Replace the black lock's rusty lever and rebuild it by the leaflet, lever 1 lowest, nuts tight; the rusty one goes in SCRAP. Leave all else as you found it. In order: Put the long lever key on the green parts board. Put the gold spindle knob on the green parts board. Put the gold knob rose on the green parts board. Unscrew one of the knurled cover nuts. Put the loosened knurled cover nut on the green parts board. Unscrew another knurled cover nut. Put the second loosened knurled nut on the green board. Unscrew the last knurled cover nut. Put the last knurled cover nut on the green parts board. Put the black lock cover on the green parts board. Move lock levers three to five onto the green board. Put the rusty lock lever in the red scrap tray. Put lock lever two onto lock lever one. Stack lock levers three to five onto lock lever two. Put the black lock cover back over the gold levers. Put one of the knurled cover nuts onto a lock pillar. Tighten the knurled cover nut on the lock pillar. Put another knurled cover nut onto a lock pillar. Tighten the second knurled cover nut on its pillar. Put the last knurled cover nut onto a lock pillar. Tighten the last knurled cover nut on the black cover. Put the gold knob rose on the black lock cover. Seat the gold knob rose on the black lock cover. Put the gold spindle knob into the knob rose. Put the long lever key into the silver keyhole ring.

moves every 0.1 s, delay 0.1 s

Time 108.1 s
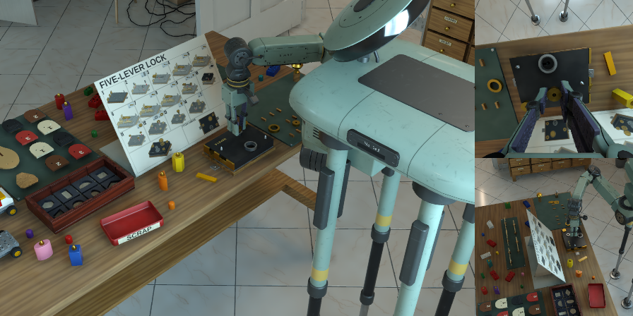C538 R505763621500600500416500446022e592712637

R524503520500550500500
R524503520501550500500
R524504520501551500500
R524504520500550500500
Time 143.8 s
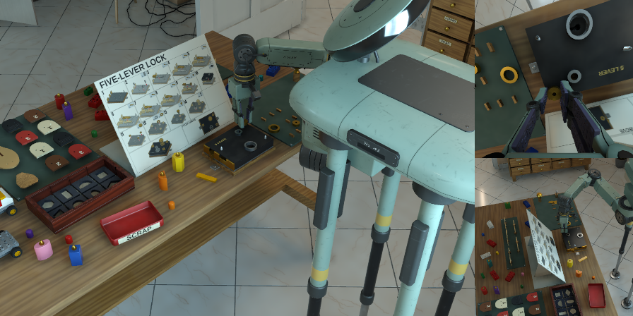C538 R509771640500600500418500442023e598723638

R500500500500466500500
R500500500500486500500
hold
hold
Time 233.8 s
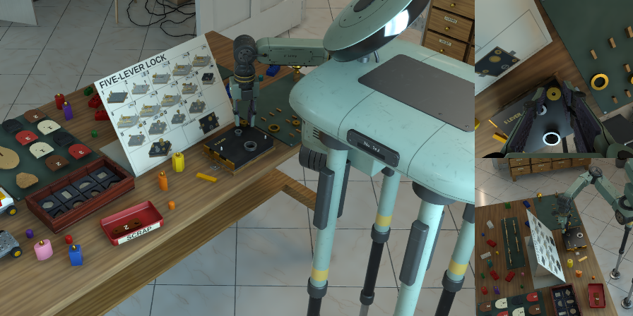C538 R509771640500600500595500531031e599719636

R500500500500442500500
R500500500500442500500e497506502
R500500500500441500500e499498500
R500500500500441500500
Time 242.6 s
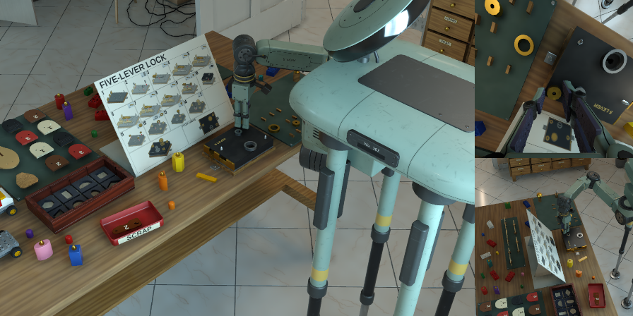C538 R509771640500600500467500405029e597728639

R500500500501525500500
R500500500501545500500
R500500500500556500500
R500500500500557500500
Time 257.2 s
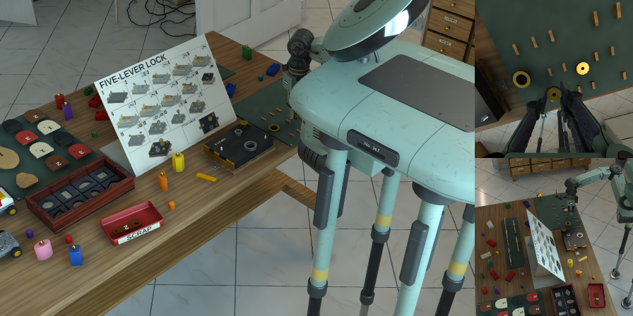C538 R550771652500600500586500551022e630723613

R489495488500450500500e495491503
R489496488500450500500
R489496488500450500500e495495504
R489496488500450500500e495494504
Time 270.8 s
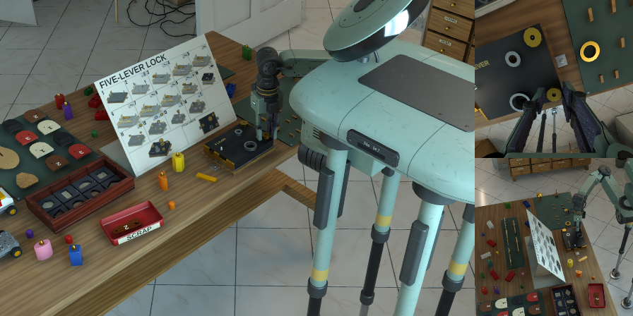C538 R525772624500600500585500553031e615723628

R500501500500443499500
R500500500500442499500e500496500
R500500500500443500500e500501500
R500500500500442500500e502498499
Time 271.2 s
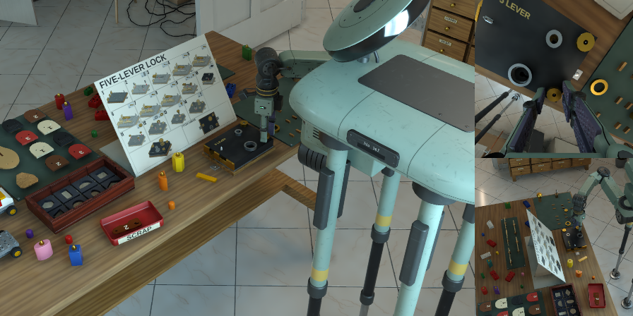C538 R525772624500600500508500600031e614725628

R500500500500441500500e501501500
R500500500500441500500e500497499
R500500500500441500500e501498499
R500500500500442500500e499503501
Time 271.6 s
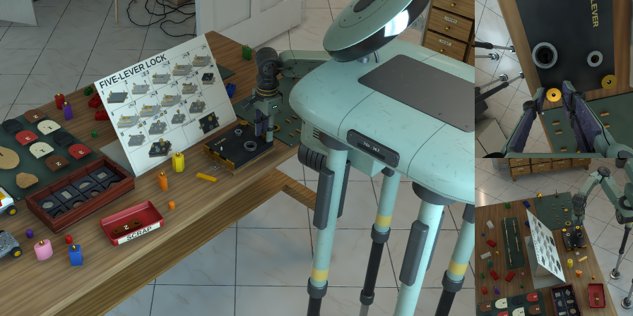C538 R525772624500600500431500573031e615724628

R500500500500442500500e500500500
R500500500500443500500
R500500500500442500500e500497499
R500500500500441500500e500501500
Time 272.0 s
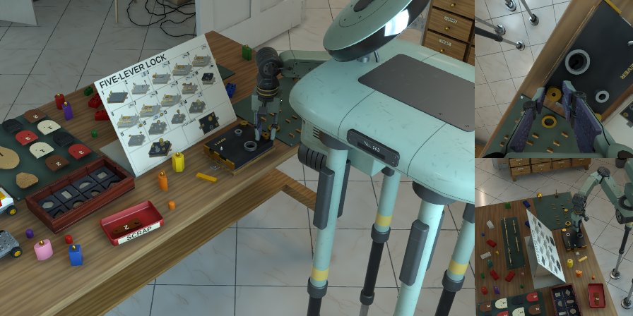C538 R525772624500600500400500509031e614726629

R500500500500442499500e500493499
R500500500500443500500e499500500
R500500500500442500500e500504501
R500500500500442500500e500503501
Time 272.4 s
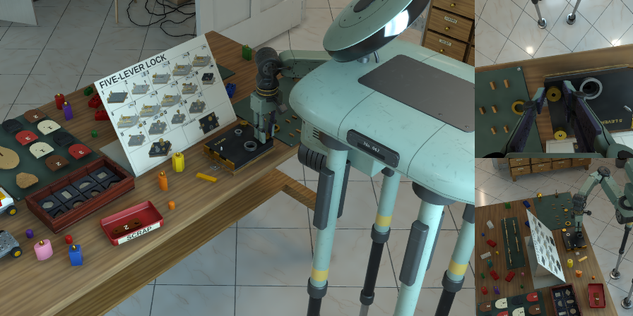C538 R525772624500600500427500432031e614725628

R500500500500446500500e498505502
R500500500500466500500
R500500500500487500500
hold
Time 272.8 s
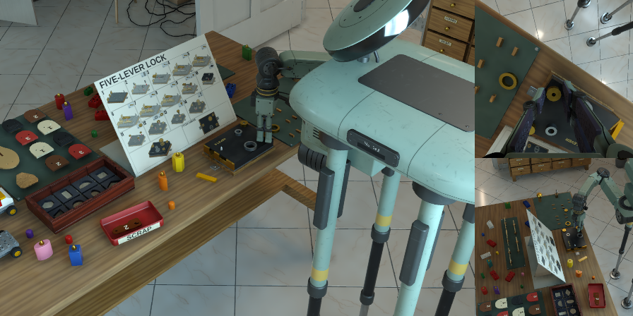C538 R525772624500600500479500402031e614727629

hold
R500500500500501500483
R500500500500506500500
R500500500500525500500
R500500500500545500500
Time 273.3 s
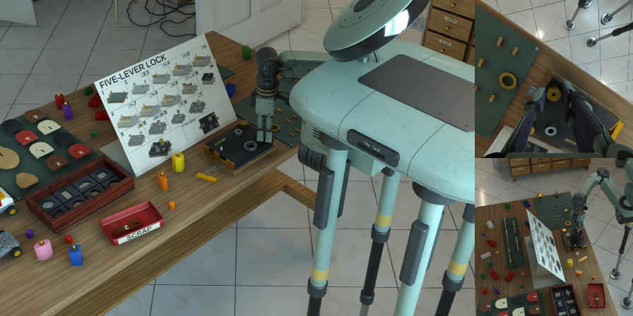C538 R525772624500600500477500403025e614727629

R500500499500556500500e504474491
R500500499500558500500
R500500499500558500500
R500500499500558500500
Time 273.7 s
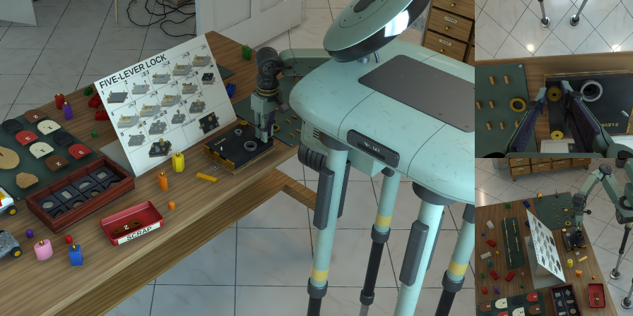C538 R525772624500600500413500451023e616716625

R499500499500557500500
R499500499500559500500e500483494
R499500500500558500500e501489496
R499500500500559501500e499498499
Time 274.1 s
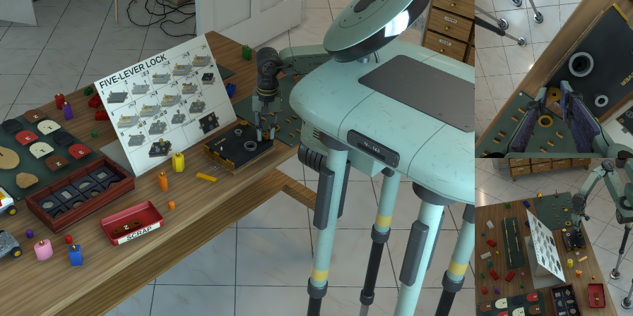C538 R526772624500600500402500520023e616709623

R499500500500559501500e500497498
R499500500500557500500e500504502
R499500500500558500500e500500500
R499500500500559501500e500504501
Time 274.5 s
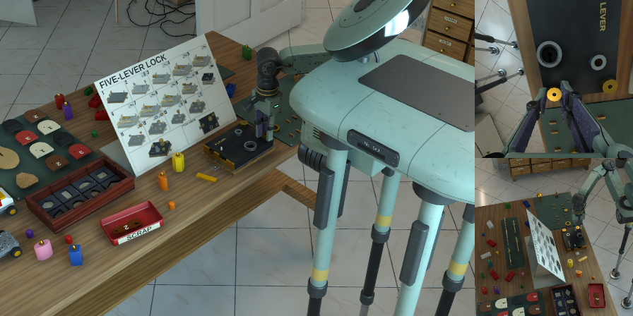C538 R525772624500600500449500586023e616708622

R499500500500557500500e500496499
R499500501500559500500e500501501
R500500501501559500500e500500500
R500500501501559500500e501504501
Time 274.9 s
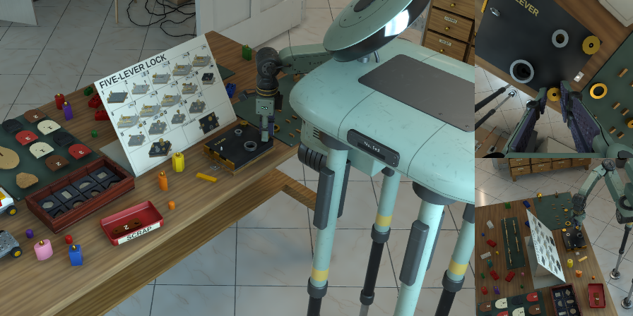C538 R525772623500600500529500596023e615708622

R500500501501558500500e500498499
R500500501500558500500e499500500
R500500501500558500500e500495498
R500500501500559500500e500499499
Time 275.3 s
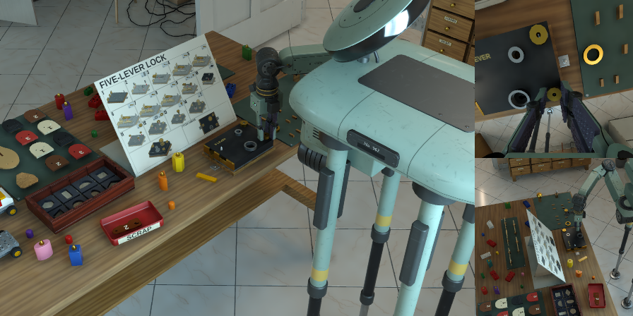C538 R525772623500600500590500543023e616708622

R501500500501558500500e500503501
R501500500500559500500e500502500
R501500500500558500500e501499499
R501500500500553500500e500499499
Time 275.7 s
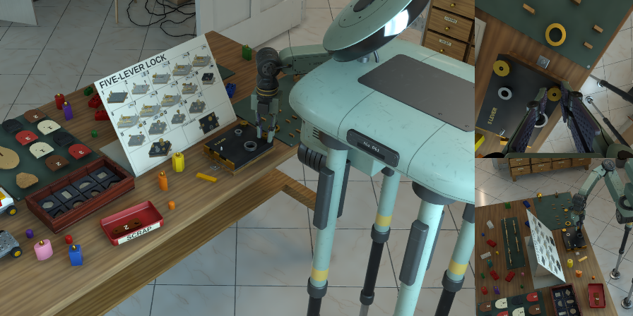C538 R525772624500600500592500461023e616708622

R501500500500535500500
hold
hold
R501500500500500500500
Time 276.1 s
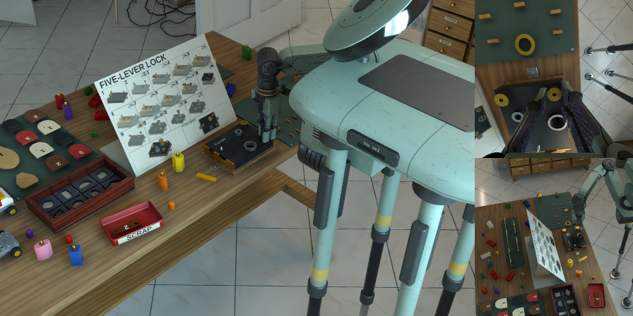C538 R525772624500600500561500421023e616708622

R501500500500500500510
R501500500500499499508
R501500499500494499500
R500500499500475500500
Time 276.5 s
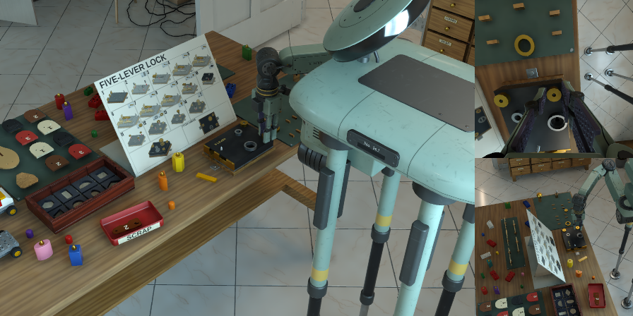C538 R525772624500600500561500421030e616707622

R500500500500455500500e502523509
R500500500500444500500
R499501500500441500500
R500501500500442500500
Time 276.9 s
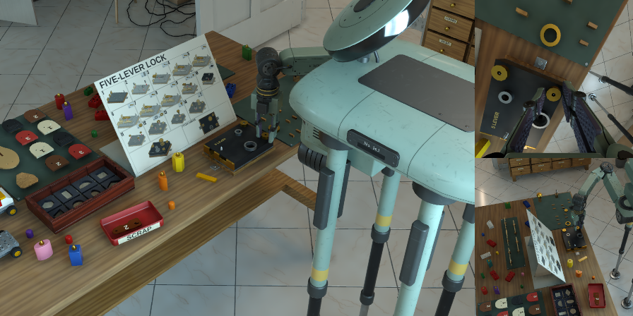C538 R525772624500600500596500472031e616715625

R500500500500441500500e496528510
R500500500500441500500e497521507
R500500500500443500500e499506502
R500500500500443500500
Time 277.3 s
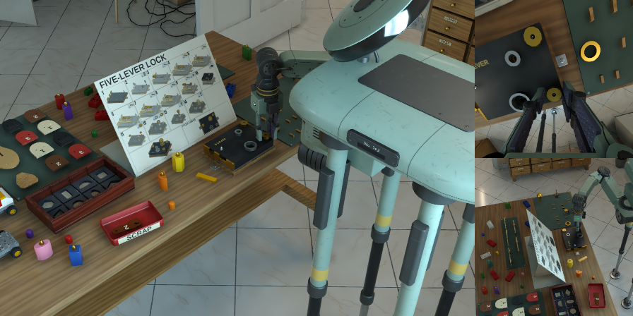C538 R525773624500600500585500553031e615725628

R500500500500442500500e500496499
R500500500500442500500
R500499500501442500500e501497499
R500500500500441500500e501500500
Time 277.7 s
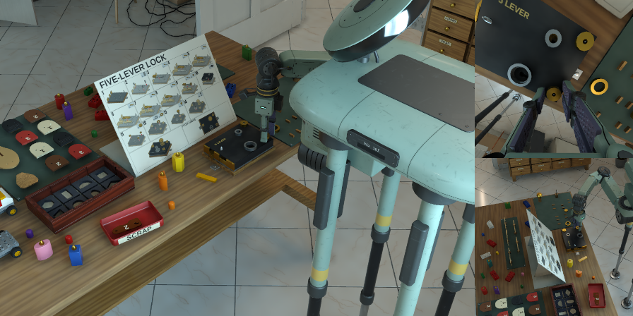C538 R525772623500600500508500600031e615726628

R500501500500441500500e500493498
R500500500500442500500e500500500
R500500500500442500500e500503501
R500500500500441500500e500500500
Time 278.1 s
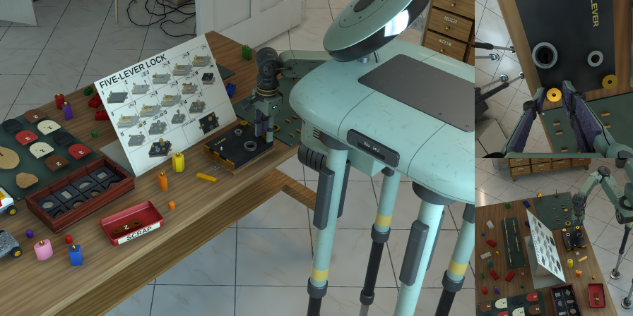C538 R525772624500600500439500579031e615724628

R500500500500443500500
R500500500500443500500e499499500
R500500500500442500500e499499500
R500500500500442500500e501496499
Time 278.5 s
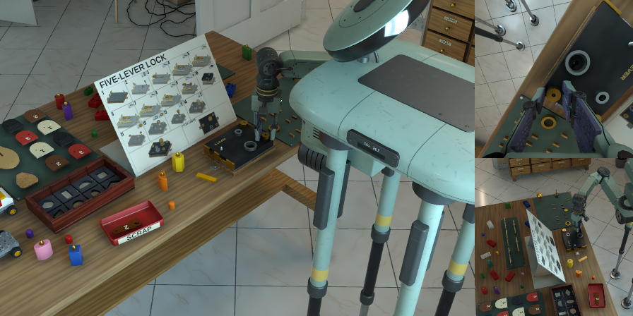C538 R525773624500600500400500508031e614726628

R500500500500443500500e501500500
R500500501500442500500e500496499
R500500500500441500500e500500500
R500500500500443500500
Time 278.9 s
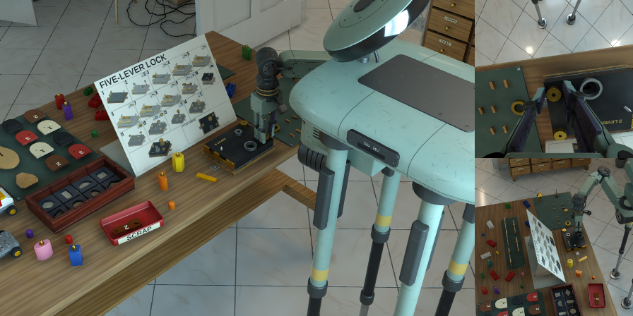C538 R525772624500600500427500431031e615725628

R500500500500447500500
R500500500500464500500
R500500500500486500500
hold
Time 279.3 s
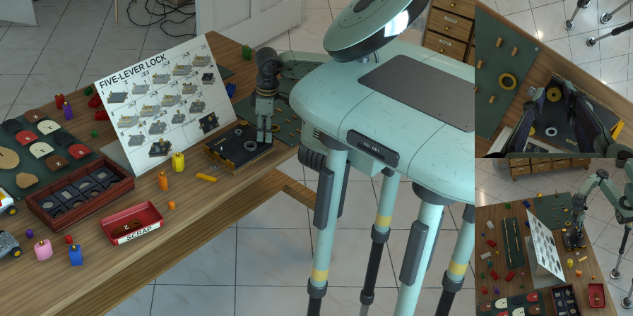C538 R525772624500600500480500402031e613730630

hold
R500500500500502500483
R500500500500506500500
R500500500500525500500e503487496
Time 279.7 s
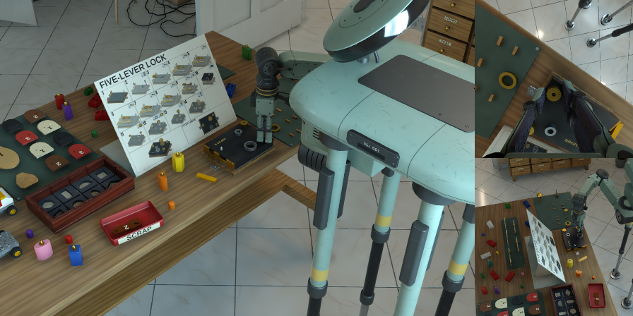C538 R525772624500600500479500402029e613730630

R500500500500545500500
R500500499500556500500
R500500499500558500500
R500500499500558500500
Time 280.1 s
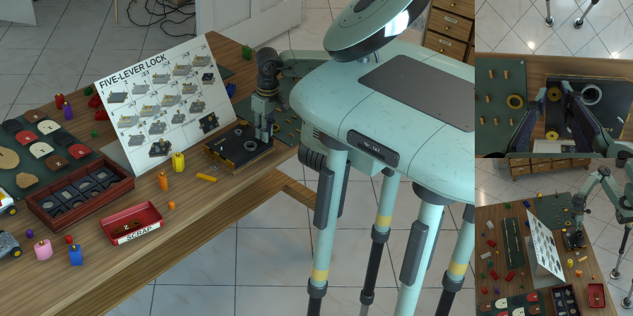C538 R525772624500600500426500433023e615724628

R500500499500559500500e502472490
R500500499500558500500
R499500499500559500500
R499500500500559500500e499484494
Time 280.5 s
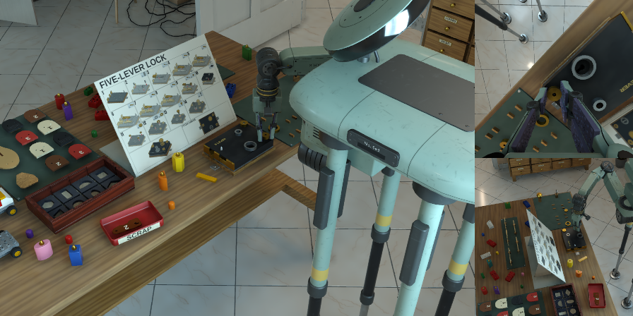C538 R525772624500600500400500510023e616713624

R499500500500558500500e499492497
R499500500500558500500e500499500
R499500500500558500500e500498500
R499500500500558500500e500503502
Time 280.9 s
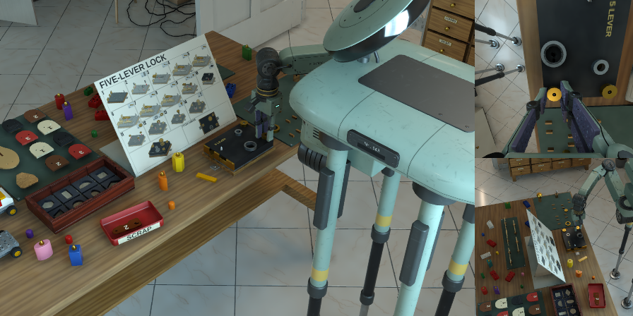C538 R525773624500600500441500581023e616708622

R499500500500558500500e500499500
R499500500500559500500e499503502
R500500501500558500500e500497499
R500500501500558500500e501501500
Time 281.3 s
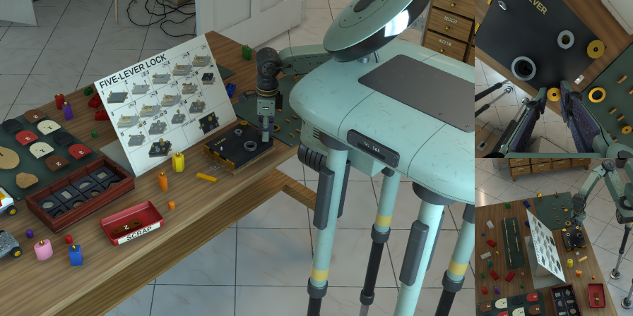C538 R525773623500600500519500598023e615708622

R500500501500558500500e501499499
R500500501500559500500e500504501
R500500500500559500500e500498499
R500500500500559500500e500501500
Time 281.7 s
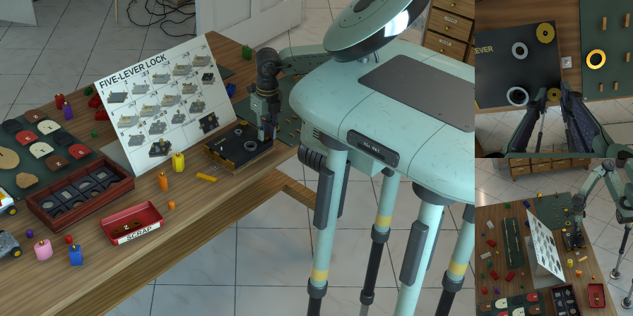C538 R525773623500600500586500551023e615708622

R500500500500557500500e500498499
R501500500500558500500e500501500
R501500500500559500500e501503501
R501500500500558500500e500501500
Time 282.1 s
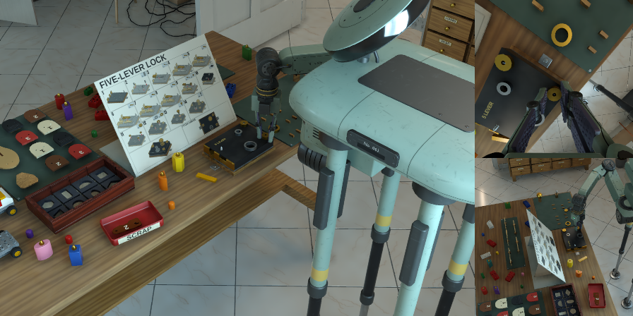C538 R525773624500600500596500471023e616708622

R501500500500553500500
R501500500500535500500
hold
hold
